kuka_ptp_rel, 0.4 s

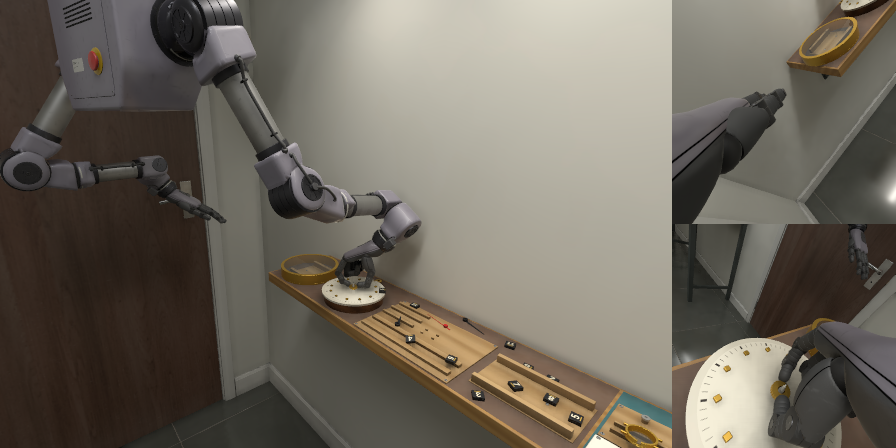R joints 10 22 70 57 -105 -108, 338 -348 29, -17 3 -98, -26 96 7, 8, tips 16 30 108, 22 60 110, 5 45 63, -12 43 56, -28 40 51. L joints -40 10 131 27 -58 -33, 241 239 108, 0 0 -100, -82 57 -1, 29, tips 56 -104 75, 30 -143 96, 5 -153 102, -20 -145 97, -44 -123 85. Torso joints 661. Base. Camera -418 -856 466, 77 58 -28, 60 -80 0

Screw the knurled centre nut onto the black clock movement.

R: PTP_REL {A1 -0.07, A2 0.12, A3 0.37, A4 0.18, A5 -0.17, A6 0.25}
R: GRIP(0.0)
L: PTP_REL {A1 0.04, A2 -0.05, A3 0.00, A4 -0.01, A5 -0.04, A6 -0.02}
L: GRIP(28.8)
